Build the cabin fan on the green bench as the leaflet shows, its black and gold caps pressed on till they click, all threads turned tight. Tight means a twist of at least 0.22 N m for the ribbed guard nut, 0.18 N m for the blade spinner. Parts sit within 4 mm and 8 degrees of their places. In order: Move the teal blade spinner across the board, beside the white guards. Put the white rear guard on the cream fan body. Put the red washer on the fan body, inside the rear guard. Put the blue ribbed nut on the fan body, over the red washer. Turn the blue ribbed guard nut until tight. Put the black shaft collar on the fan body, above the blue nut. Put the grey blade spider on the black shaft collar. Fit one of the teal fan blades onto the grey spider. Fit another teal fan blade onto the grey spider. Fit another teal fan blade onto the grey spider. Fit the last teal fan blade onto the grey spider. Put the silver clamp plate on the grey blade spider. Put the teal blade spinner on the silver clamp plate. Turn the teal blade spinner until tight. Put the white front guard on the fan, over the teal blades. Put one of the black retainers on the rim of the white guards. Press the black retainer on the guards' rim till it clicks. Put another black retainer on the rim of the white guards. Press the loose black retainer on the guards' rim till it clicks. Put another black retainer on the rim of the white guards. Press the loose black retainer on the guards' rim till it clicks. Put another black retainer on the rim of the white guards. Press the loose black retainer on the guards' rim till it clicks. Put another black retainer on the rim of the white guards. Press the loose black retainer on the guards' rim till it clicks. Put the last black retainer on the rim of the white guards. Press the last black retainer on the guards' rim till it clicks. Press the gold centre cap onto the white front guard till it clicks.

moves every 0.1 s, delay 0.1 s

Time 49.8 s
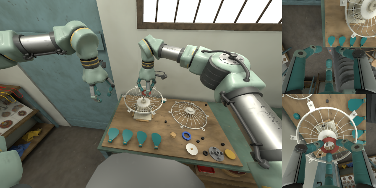C540 R503585364500600499417500445040t500475647i526515647m475514647e555530316 L452571335501600501591499541042t500529646i525485646m474486646e390518302

R495544505
R500541501
R501528499
R501514498
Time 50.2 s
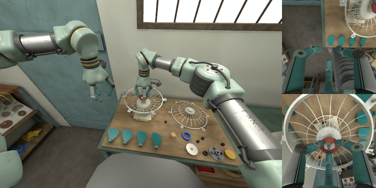C540 R502599365500600500417500444040t500475647i526515647m475514647e553539317 L452571335500600501591499541042t500529646i525485646m474486646e389518302

hold
R501500498
hold
hold
hold
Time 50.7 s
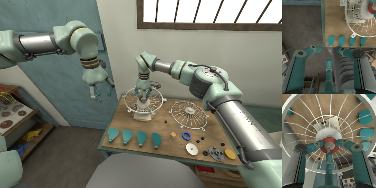C540 R502600365500600500417500445040t500475647i526515647m475514647e554540317 L452571335501600501591499541042t500529646i525485646m474486646e390518302

hold
R502498497
hold
hold
hold
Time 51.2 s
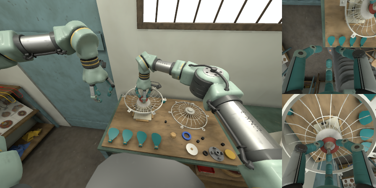C540 R502600365500600500417500445040t500475647i526515647m475514647e554540317 L452571335501600501591499541042t500529646i525485646m474486646e390518302

hold
R501499499
R501499500
R501500500
R501502500
R501504499
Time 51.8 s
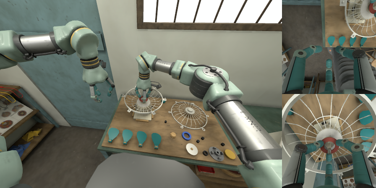C540 R502600366500600500417500445040t500475647i526515647m475514647e554540317 L452571335501600501591499541042t500529646i525485646m474486646e390518302

R501505499
R501505498
R501505498
R501505498
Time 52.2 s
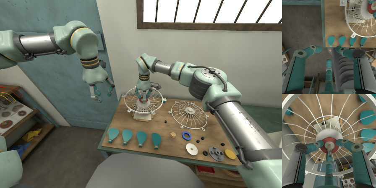C540 R502603366500600500417500445040t500475647i526515647m475514647e554542318 L452571335501600501591499541042t500529646i525485646m474486646e390518302

R501505498
R501505498
R501505498
R501505499
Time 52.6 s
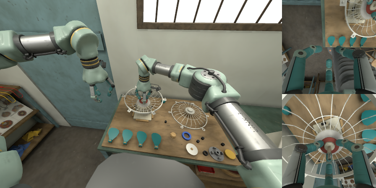C540 R502605366500600500417500445040t500475647i526515647m475514647e554543318 L452571335501600501591499541042t500529646i525485646m474486646e389518302

R501505499
R501504498
R501502498
hold
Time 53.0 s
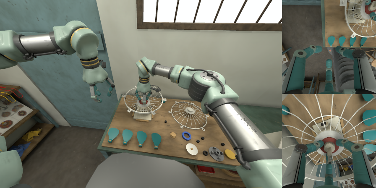C540 R502607366500600500417500445040t500475647i526515647m475514647e554544318 L452571335501600501591499541042t500529646i525485646m474486646e390518302

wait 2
Rt500509496i487493494m513492494
Rt500495499i499500498m501500498
Rt500480500i513508500m486508500
R501496498t500475500i518511500m481511500
R501481498i518511500m481511500
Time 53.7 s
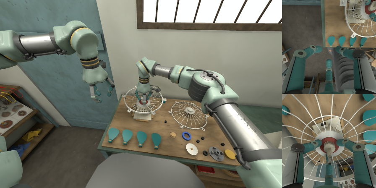C540 R502607366500600500417500445055t500464647i531517646m470517647e554545318 L452571335501600501591499541042t500529646i525485646m474486646e390518302

R501462498i510506500m490506500
R502444497500497500500
R505437495500492500500i501500500
R515444489500488500500
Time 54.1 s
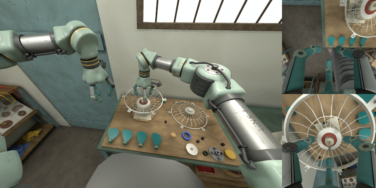C540 R502592365500600500419500442086t500449646i544525647m456525647e554534316 L452571335500600501591499541042t500529646i525485646m474486646e389518302

R527458481500485500500
R541477471500481500500
R551493464500477500500
R557507460499474500500
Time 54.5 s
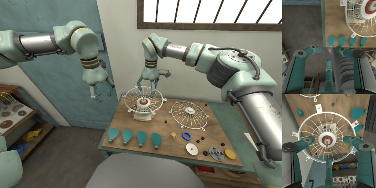C540 R512581359500600501430501429085t500449646i544525647m456525647e563527314 L452571335501600501591499541042t500529646i525485646m474486646e390518302

R558515459499473500500
R556521459499472500500
R555525460499471500500
R554529461499470500500
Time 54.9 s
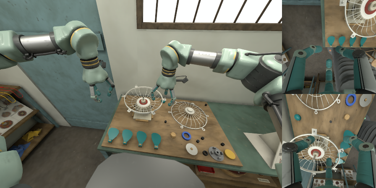C540 R533588345500600501461501408085t500449646i544525647m456525647e592529306 L452571335501600501591499541042t500529646i525485646m474486646e389518302

R553531462499470500500
R552534463499470500500
R550538464499471500500
R547543466500472500500
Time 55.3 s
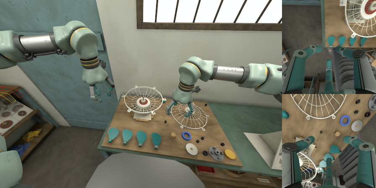C540 R551600333500600500495500400085t500449646i544525647m456525647e611535296 L452571335501600501591499541042t500529646i525485646m474486646e389518302

R544547468500473500500
R538552472500474500500
R532555476500476500500
R522555483500480500500
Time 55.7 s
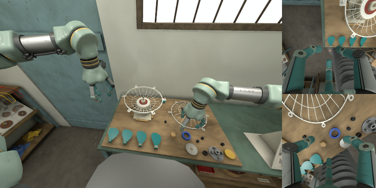C540 R563615325500600500523500403085t500449646i544525647m456525647e621541288 L452571336500600501591499541042t500529646i525485646m474486646e389518303

R513549489500484500500
R506532494
R502516497
R500504499500499500500
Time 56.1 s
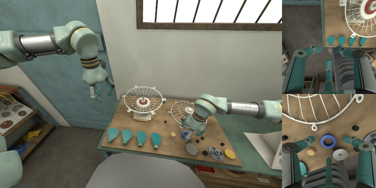C540 R568631321500600500539500408085t500449646i544525647m456525647e625551284 L452571336500600501591499541042t500529646i525485646m474486646e389518302

hold
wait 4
R499498500
R498498500
hold
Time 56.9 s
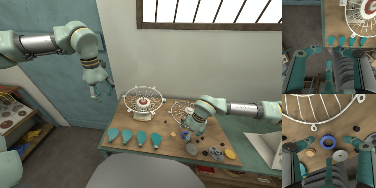C540 R568631321500600499540500408085t500449646i544525647m456525647e625551285 L452571336500600501591499541042t500529646i525485646m474486646e389518303

hold
hold
R501507500t500504500i496498500m503498500
R501515500501499499500t500512500i489494500m510494500
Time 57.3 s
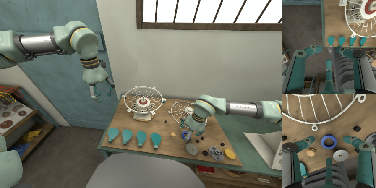C540 R568631322500600500540500408085t500450646i544525647m456525647e624551285 L452571336500600501591499541042t500529646i525485646m474486646e389518303

R501519500t500512500m510494500
R500517500t500512500i489494500m511494500
R500510499t500512500i489494500m511494500
Rt500512500i489494500m511494500
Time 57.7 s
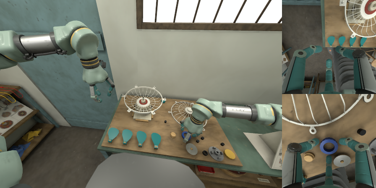C540 R568637322500600500540500409055t500465647i531518647m469518647e624555286 L452571336500600501591499541042t500529646i525485646m474486646e389518303

Rt500511500i490494500m511494500
R500499499t500506498i491495497m510494497
Rt500516493i479488489m522487489
Rt500525487i468482480m533481479
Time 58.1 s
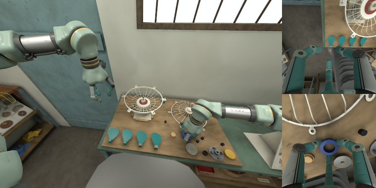C540 R568638322500600500540500408047t500469647i527515647m472516647e624555286 L452571336500600501591499541042t500529646i525485646m474486646e389518303

Rt500526488i468482481
Ri469483482
Rt500524489m532481481
R499496499500499500500i468485482
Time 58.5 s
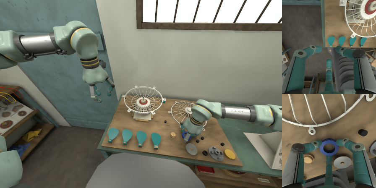C540 R568638322500600500540500409045t500470646i527514646m473516647e624555286 L452571336500600501591499541042t500529646i525485646m474486646e389518303

R497482500500494500500
R494465503500487500500
R485449509500477500500
R476442515500468500500
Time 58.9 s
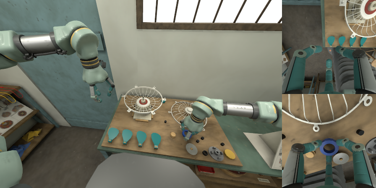C540 R566629323500600500552500415045t500471646i527514646m473516647e623549287 L452571336500600501591499541042t500529646i525485646m474486646e389518303

R467442521500461500500
R461445525500457500500
R457449528500454500500
R455452529500452500500
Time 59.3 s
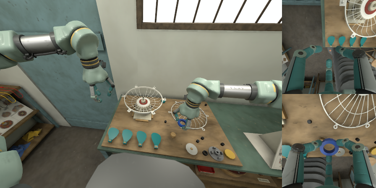C540 R554610331500600501586500449045t500471646i527514646m473516647e613536295 L452571336500600501591499541042t500529646i525485646m474486646e389518303

R453454531500450500500
R452456531500449500500
R450458532500448500500i467486482
R449461533500448500500
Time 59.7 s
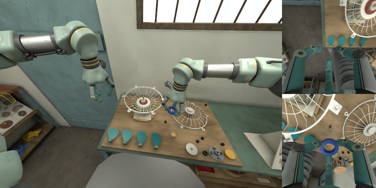C540 R538595342500600500600500506045t500471646i527514646m473516647e596525303 L452571335500600501591499541042t500529646i525485646m474486646e389518302

R449463534500449500500
R448466534500450501500
R447470535500452501500
R446475535501454501500
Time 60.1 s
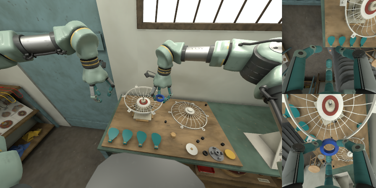C540 R519584354500600499580501560045t500471646i526516646m472515647e574518309 L452571335500600501591499541042t500529646i525485646m474486646e389518302

R449487533501459500500i469484482m534482480
R456502528501464500500
R470524519501470500500
R483542511501475501500
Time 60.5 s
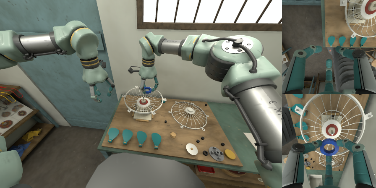C540 R504583364500600499546500589045t500471646i526515646m472516647e553521313 L452571335501600501591499541042t500529646i525485646m474486646e390518302

R494551504501483501500
R499548501
R500532499
R500515498
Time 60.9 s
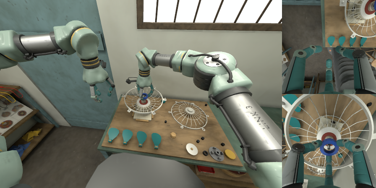C540 R502599366499600500532500595045t500471646i526515646m472516647e552531316 L452571335500600501591499541042t500529646i525485646m474486646e389518302

hold
hold
R502499498500500500500
hold
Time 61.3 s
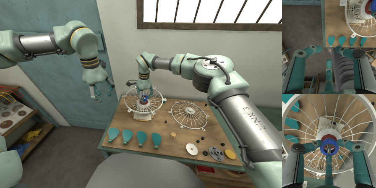C540 R502600366499600500532500595045t500471646i526515646m472516647e552532316 L452571335501600501591499541042t500529646i525485646m474486646e390518302

R502500498
R501501498
R501502497
R501504497
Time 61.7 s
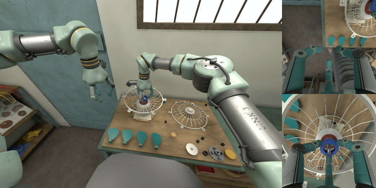C540 R502601365499600500533500595045t500471646i526515646m472516647e552532316 L452571335500600501591499541042t500529646i525485646m474486646e389518302

R501505498
R501505498
R501505499
R501505498i468485482m534483480
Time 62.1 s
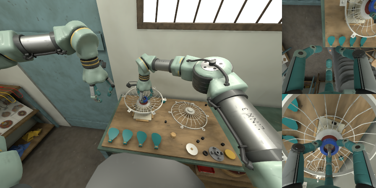C540 R502603365499600500532500595045t500471646i526515646m472516647e552533316 L452571335501600501591499541042t500529646i525485646m474486646e390518302

R501504498
R501502498
hold
hold
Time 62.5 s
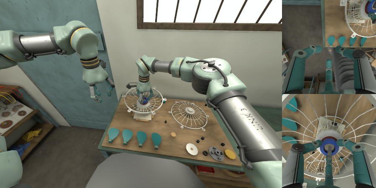C540 R502604365499600500532500595045t500471645i527515646m472516646e553534316 L452571335501600501591499541042t500529646i525485646m474486646e390518302

R502499499500524500500
R501500499500549500500
R501500499500568500500
R501500499500574500500
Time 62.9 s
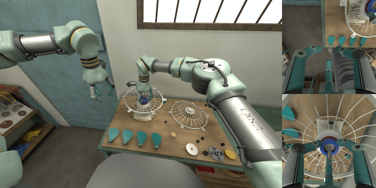C540 R501604365500600500561500579045t500471645i527515646m473516646e553534317 L452571335501600501591499541042t500529646i525485646m474486646e390518302

R501500499500575500500
R502500499500575500500
R502499499500575500500t500523490i466486482
R502499499500576500500
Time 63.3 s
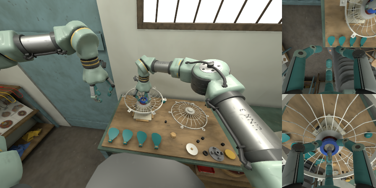C540 R501605366500600500600500492045t500471645i527515646m473516646e552535317 L452571335501600501591499541042t500529646i525485646m474486646e390518302

R502500498500576500500
R502500498500576500500
R502500498500575500500e499510501
R502499498500575500500
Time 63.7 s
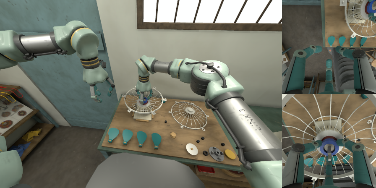C540 R502605366500600500557500418045t500471645i527515646m473516646e552536317 L452571335501600501591499541042t500529646i525485646m474486646e390518302

R502500498500575500500
R501499498500576500500
R501499498501576500500i466487481
R501499497501576500500
